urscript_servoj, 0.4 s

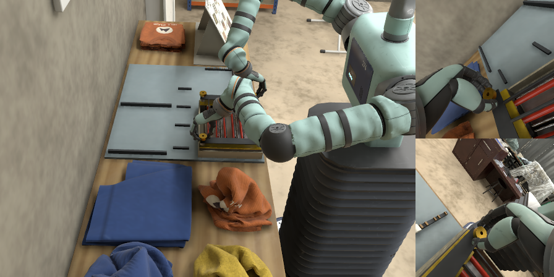R joints 107 54 -128 107 -74 82 12, 343 -242 85, -1 0 -100, -99 -17 1, 21, tips 13 21 105, 21 54 105, 6 55 106. L joints 78 26 -77 91 69 -102 126, 527 -2 86, 0 0 -100, -99 -17 0, 21, tips 13 -21 105, 20 -55 106, 5 -54 106. Torso joints 259. Base. Camera 563 979 927, -4 -75 -66, -100 1 5
servoj([1.8696, 0.9470, -2.2386, 1.8748, -1.2844, 1.4318, 0.2032]) # right
rq_move(188) # right
set_thumb([0.013, 0.021, 0.105]) # right
set_index([0.021, 0.054, 0.105]) # right
set_middle([0.006, 0.055, 0.106]) # right
servoj([1.3542, 0.4535, -1.3430, 1.5923, 1.2028, -1.7786, 2.2024]) # left
rq_move(190) # left
set_thumb([0.013, -0.021, 0.105]) # left
set_index([0.020, -0.055, 0.106]) # left
set_middle([0.005, -0.054, 0.106]) # left
set_torso([0.259])
set_base([0.000, 0.000, 0.0000])

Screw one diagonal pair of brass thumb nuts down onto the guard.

servoj([1.8110, 1.0729, -2.1938, 1.8719, -1.1496, 1.3272, 0.4540]) # right
rq_move(244) # right
set_thumb([0.014, 0.038, 0.099]) # right
set_index([0.019, 0.047, 0.103]) # right
set_middle([0.005, 0.046, 0.101]) # right
servoj([1.3363, 0.5671, -1.3483, 1.6641, 1.0927, -1.4201, 1.7091]) # left
rq_move(245) # left
set_thumb([0.014, -0.038, 0.100]) # left
set_index([0.019, -0.047, 0.104]) # left
set_middle([0.005, -0.047, 0.102]) # left
set_base([0.000, 0.000, 0.0001])
